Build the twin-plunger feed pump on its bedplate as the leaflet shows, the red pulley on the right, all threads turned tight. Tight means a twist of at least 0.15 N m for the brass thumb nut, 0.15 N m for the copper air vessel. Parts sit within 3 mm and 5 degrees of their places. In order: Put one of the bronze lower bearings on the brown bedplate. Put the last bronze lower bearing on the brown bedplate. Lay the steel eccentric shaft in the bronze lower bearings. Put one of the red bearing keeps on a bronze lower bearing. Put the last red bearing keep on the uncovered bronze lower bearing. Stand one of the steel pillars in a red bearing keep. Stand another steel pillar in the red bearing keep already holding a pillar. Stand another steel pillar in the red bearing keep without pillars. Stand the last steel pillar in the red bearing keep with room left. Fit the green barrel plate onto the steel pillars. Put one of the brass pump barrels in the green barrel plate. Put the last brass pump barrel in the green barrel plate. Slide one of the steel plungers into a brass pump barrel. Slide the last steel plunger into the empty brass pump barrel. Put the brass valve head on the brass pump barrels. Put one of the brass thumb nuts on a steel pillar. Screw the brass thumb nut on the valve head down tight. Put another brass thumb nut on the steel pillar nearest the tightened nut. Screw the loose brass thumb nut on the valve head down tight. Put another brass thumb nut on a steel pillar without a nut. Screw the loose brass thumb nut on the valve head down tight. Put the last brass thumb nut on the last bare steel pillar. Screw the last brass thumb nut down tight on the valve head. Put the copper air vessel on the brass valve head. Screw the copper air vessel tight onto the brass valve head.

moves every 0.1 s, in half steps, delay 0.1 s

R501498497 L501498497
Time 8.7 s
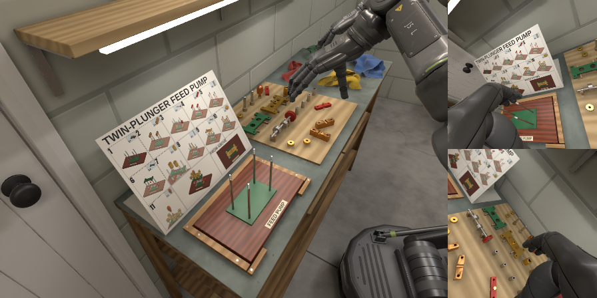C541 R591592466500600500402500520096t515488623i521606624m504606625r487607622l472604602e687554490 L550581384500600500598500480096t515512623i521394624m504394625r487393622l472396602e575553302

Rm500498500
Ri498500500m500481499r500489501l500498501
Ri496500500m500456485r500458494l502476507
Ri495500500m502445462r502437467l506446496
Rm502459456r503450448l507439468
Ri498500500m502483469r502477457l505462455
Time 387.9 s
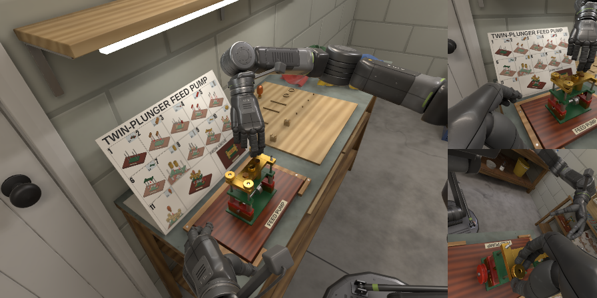C541 R511612374500600500512500401019t515529624i524564625m506563625r490540566l479539560e577580422 L494615307529579554573518434096t515512623i521394624m504394625r487393622l472396602e539597200

R503496503500618500500t502516495i499494498
R504496501499622501500t503515496i499493498m500494498r500500497l501501497e581468550
R504496498499616501500t503515496i499492498r500500497
R503496497499608501500l500500498
R503496497499604501500t503514496r500500497l500500498e527456506
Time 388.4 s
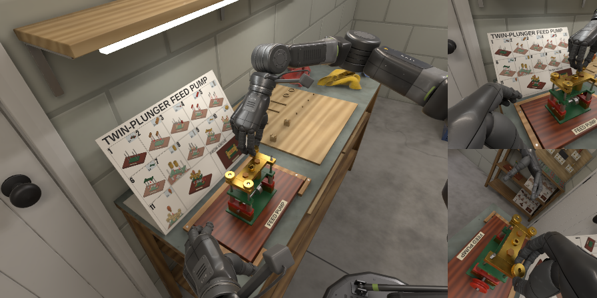C541 R511612375501600501435501424016t514532624i524564625m506562625r490540562l479540555e591575432 L494615307529579554573518434096t515512623i521394624m504394625r487393622l472396602e539597200

R501496499499600501500t504512496i499493498m500495498l500500498
R501496499500602503500t504511497i499495499m500496499r500501497l500501498
R500496497501606501500t504509498m500497499l500501498e472446469
R500496497501608501500
R500498497500614500500t504509498i499496499r499501499l500501499e441442440
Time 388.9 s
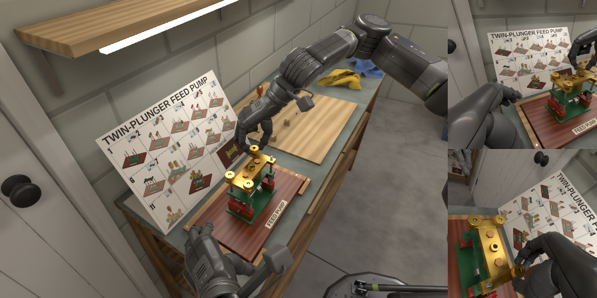C541 R512612375500600500400500508017t514531624i524563625m506562625r491541558l479541552e591562428 L494615307529579554573518434096t515512623i521394624m504394625r487393622l472396602e539597200

R499498499500620500500t504508498m500498499r499501499
R499498499501626499500t504507498i499497499
R500498500503628500500m500499499r500501499e415474406
R500498500503628500500i499498499r500501500e429462400
R500498500501628499500t504510497i499497499e446442388
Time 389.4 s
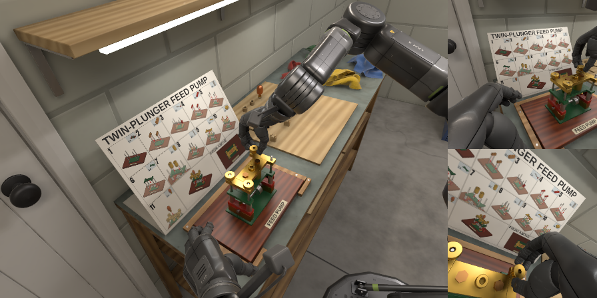C541 R512612374500600499444501583017t514529624i523563625m506561624r490542557l478541551e577555414 L494615307529579554573518434096t515512623i521394624m504394625r487393622l472396602e539598200

R500496500501628499500t504513497i499496499m500497499r500501500e451444379
R500496503501628499500t505515496i499494499m500495499e454470393
R500496503503598500500t505516495i499493498m500494498
R500496503500556500500r500500499
R502498504500518500500t504514496m500495498
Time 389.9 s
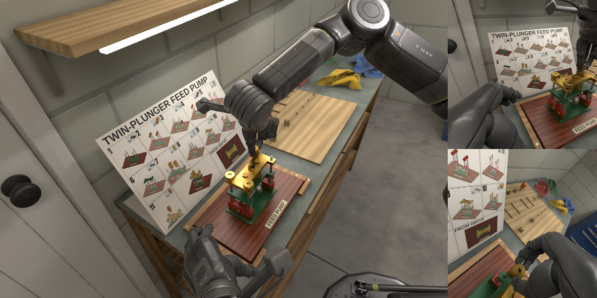C541 R512612374500600500543500590016t515531624i523564625m506562625r490543557l478541551e565547390 L494615306529579554573518434096t515512623i521394624m504394625r487393622l472396602e539598200

Rt504512497i499493498
Ri499494498
Rt503509498i500496499m500497499
Rt501503500i500499500m500499500
Rt500500499i500501500m500501500
Rt500499500i500502500m500502500
Rt500499500i500502500m500502500
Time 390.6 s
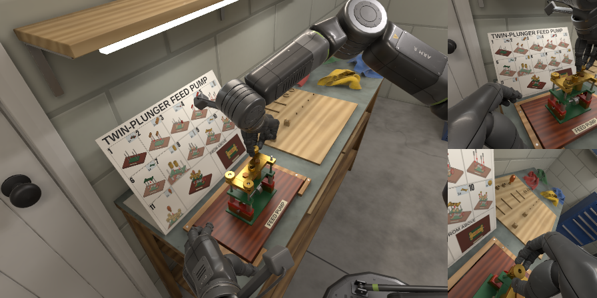C541 R512612374500600500546500589020t514529624i523565625m506563625r490543556l478541551e565547390 L494615307529579554573518434096t515512623i521394624m504394625r487393622l472396602e539597200

Rt501498500i500503500m500503500
hold
hold
R503496500500488500500
R501496501500448500500t500499500m500502500r500498503l501498502
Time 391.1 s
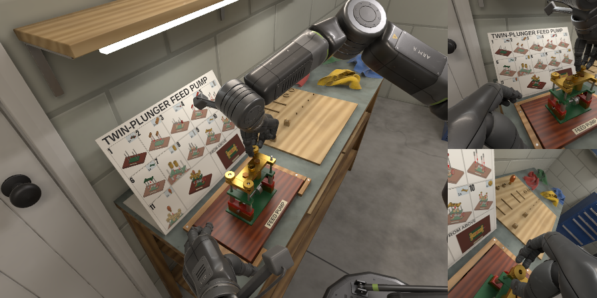C541 R511612374500600500544500590025t515527624i523568625m506566625r490543556l478541551e565547390 L494615307529579554573518434096t515512623i521394624m504394625r487393622l472396602e539597200

R501498501500406500500r500498506l500498505e537474539
R503498503500380500500r500498506l500498505
R504496501500376500500i500501500r500500502e561478570
R501496501499374501500r500500502l501500502
R501498501499374501500r500501503l501500502e572508590
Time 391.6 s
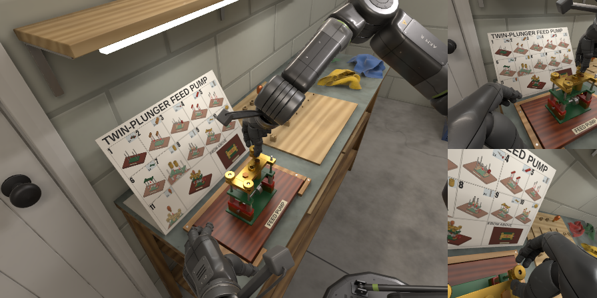C541 R511612374501600500457500590027t515526624i523568625m506568625r490541562l478539557e577542405 L494615307529579554573518434096t515512623i521394624m504394625r487393622l472396602e539598200

R501498501499374501500r500500504
R504498501500376500500r500500502l500500502e573538592
R504498501499380501500r500499501
R501498501499388501500e557550568
R500498503499396501500
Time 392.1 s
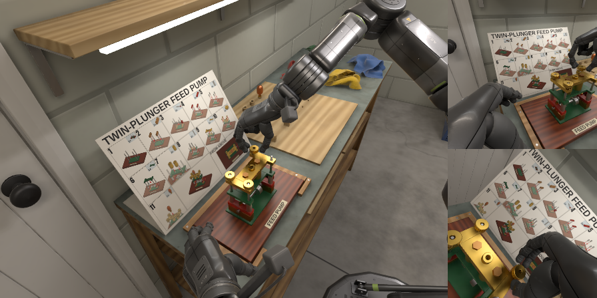C541 R512612374501600500401501511027t515526624i523568625m506568625r490540566l479539559e594551425 L494615307529579554573518434096t515512623i521394624m504394625r487393622l472396602e539598200

R499496501499402501500
R501500501499406501500e506570532
R500500500497406500500e488588527
R501500501499404499500e468602514
R501498501500398500500e453596498
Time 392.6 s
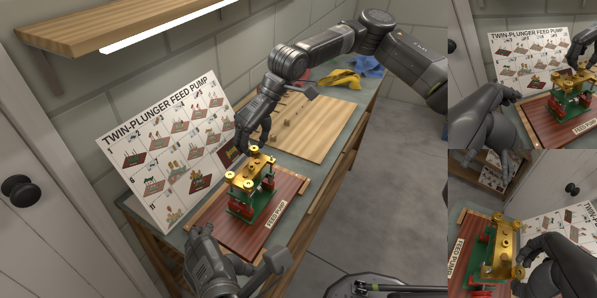C541 R511612374500600500423500436027t515526624i523568625m506568625r490540566l479539559e594569432 L494615307529579554573518434096t515512623i521394624m504394625r487393622l472396602e539598200

R501498501500390500500
R503500500500382500500
R501500499500376500500
R503500497500394500500
R503498497500436500500
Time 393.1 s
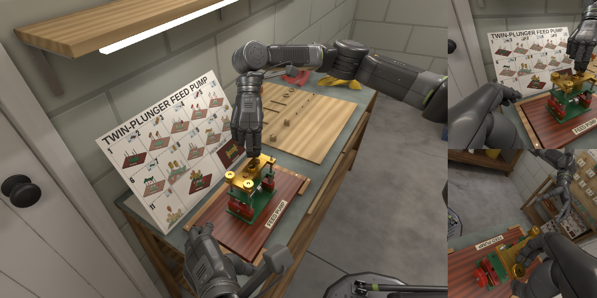C541 R511612374500600500506500400027t515526624i523569625m506568625r490540566l479539559e577580423 L494615307529579554573518434096t515512623i521394624m504394625r487393622l472396602e539597200

hold
hold
hold
hold
hold
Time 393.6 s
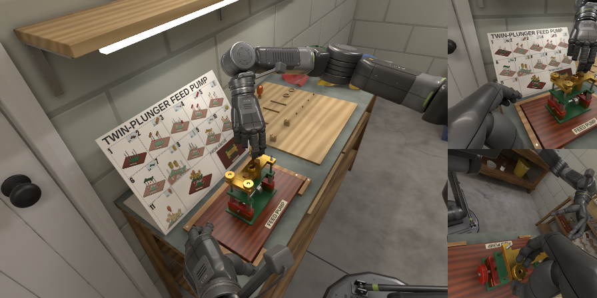C541 R512612374500600500516500401027t515526624i523569625m506568625r490540566l479539559e575580421 L494615307529579554573518434096t515512623i521394624m504394625r487393622l472396602e539597200

R500498500t500504500i500496500m500496500
hold
Ri500496500
R501498501500508500500t501501500i501500500m500501500
R501498501500546500500t501506498i500498499m500499499r500500499l500500499e535494530
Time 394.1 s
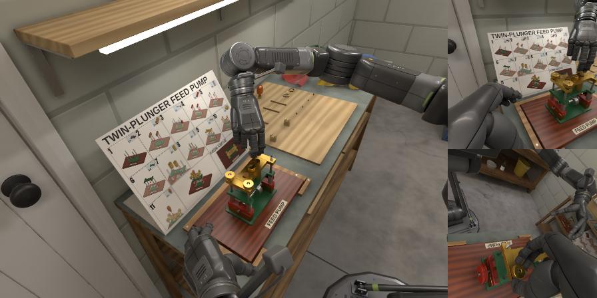C541 R511612374500600500514500401021t515528624i524565625m506564625r490540566l479539559e575580421 L494615307529579554573518434096t515512623i521394624m504394625r487393622l472396602e539597200

R501498501500590500500t501513496i499495498m500496498r500500497l501500497
R504496501499618501500t502516495i499494498m500494498
R504496498499622501500t503513496i499494498r500500497l501501497e581468550
R504496498499614501500t504513496i499492498m500496499r500500497l501501498
R503496497499604501500m500495499l500500498e549448518
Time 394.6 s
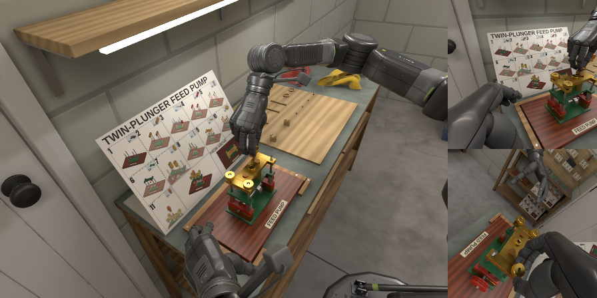C541 R511612375501600501435501424016t514532623i524564625m506562624r490540562l479540555e591574432 L494615307529579554573518434096t515512623i521394624m504394625r487393622l472396602e539597200

R501496496499600501500t504513496r500500497l500500498
R501496496499598501500t504514496l500500498
R500496497499598501500r500501497l500501498
R500496497501600501500e475446469
R500496497501606501500
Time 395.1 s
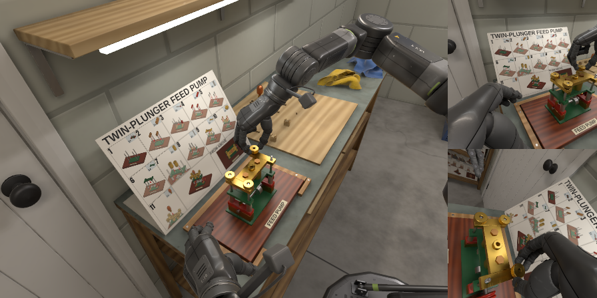C541 R511612375501600499401500487016t514531623i524563625m506561624r491540558l479540553e595566432 L494615307529579554573518434096t515512623i521394624m504394625r487393622l472396602e539597200

R500496497501612501500r499501499l500501499e442446442
R497496497500620500500
R497496497501624499500e419458414
R499496499501628499500t505514496i499494498m500497498r500501499l500501499
R499496499503628500500e422474401
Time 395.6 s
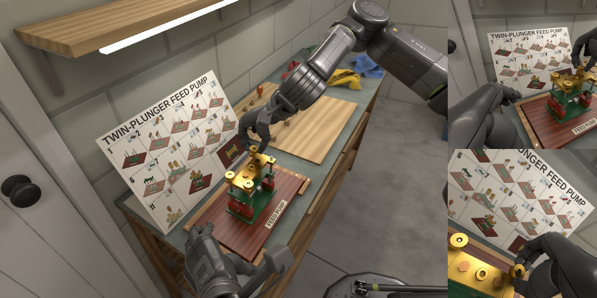C541 R512612375500600499440501580016t513530624i524563625m506561624r490542557l478542551e578554415 L494615307529579554573518434096t515512623i521394624m504394625r487393622l472396602e539597200

R499498499503628500500i499495499r500502499e437460394
R499496501503628500500t506515496e450448383
R499496501503628500500e455472396
R499496501501608499500t507515496i499494498
R499496504500564500500
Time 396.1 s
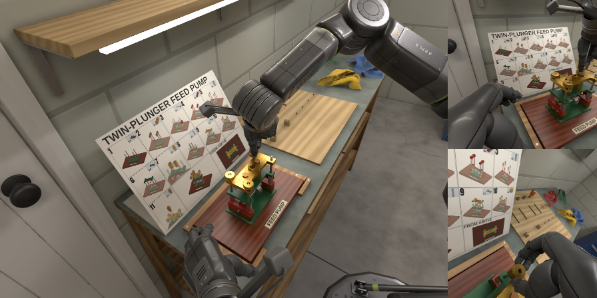C541 R511612374500600500536500593016t514532624i524564625m506562624r490543556l478542551e566548392 L494615306529579554573518434096t515512623i521394624m504394625r487393622l472396602e539598200

R500496506500524500500m500494498
R502496504
hold
Rt503512497i499495499m500496499
Rt501504499i500498499m500498499
